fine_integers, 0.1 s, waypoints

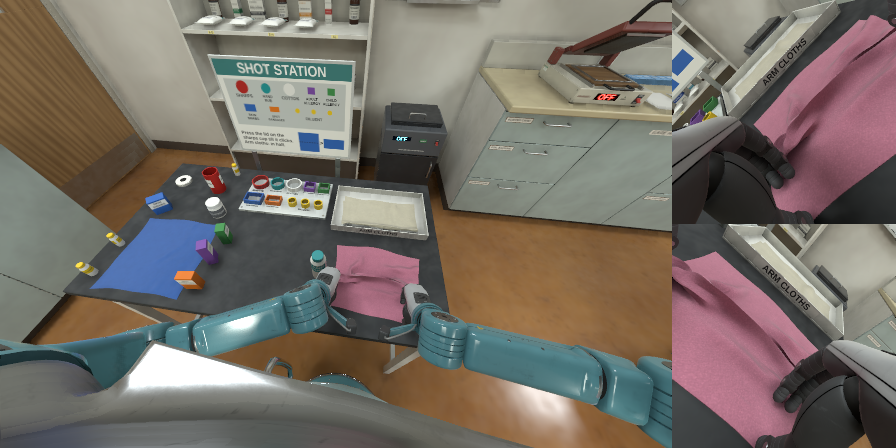R 349 -117 15, 0 0 -100, 100 0 0, 35, tips 14 22 124, 21 72 125, 4 72 125. L 349 82 15, 1 0 -100, -100 1 -1, 35, tips 15 -21 124, 21 -71 125, 4 -72 125. Base. Camera 124 17 608, 61 14 -78, 22 -98 0
34900,-11683,1494,22171,22212,-28,3522,1444,2154,12404,2117,7170,12525,371,7182,12499,34873,8207,1481,-22117,22248,-100,3520,1500,-2142,12426,2078,-7138,12526,384,-7185,12502,0,0,0

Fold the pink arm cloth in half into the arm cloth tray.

34918,-11675,1296,22291,22130,32,2623,1536,2646,12407,2117,6770,12524,376,6768,12496,34668,8175,1106,-22179,22236,-38,2588,1502,-2641,12427,2079,-6737,12526,385,-6684,12502,-10,-24,-1
